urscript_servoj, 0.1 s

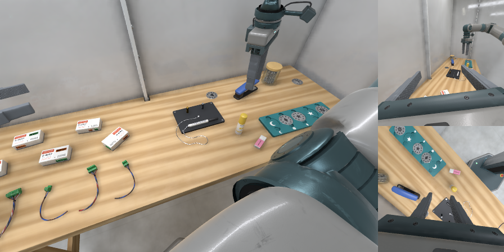R joints 20 113 -14 124 111 -89 11, 348 -529 201, -6 -5 -100, -27 96 -3, 56. L joints 55 37 -38 99 124 -58 140, 620 44 259, 1 -99 -11, -99 -2 16, 128. Torso joints 624. Base. Camera 114 -53 526, 50 -43 -75, -65 -76 0
servoj([0.3538, 1.9688, -0.2362, 2.1669, 1.9413, -1.5503, 0.1853]) # right
rq_move(143) # right
servoj([0.9541, 0.6497, -0.6708, 1.7333, 2.1577, -1.0046, 2.4380]) # left
rq_move(0) # left
set_torso([0.624])
set_base([0.000, 0.000, 0.0000])

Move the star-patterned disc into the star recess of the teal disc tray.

servoj([0.5532, 2.0336, -0.5076, 2.1515, 1.8768, -1.5616, -0.1367]) # right
set_base([0.000, 0.000, 0.0005])
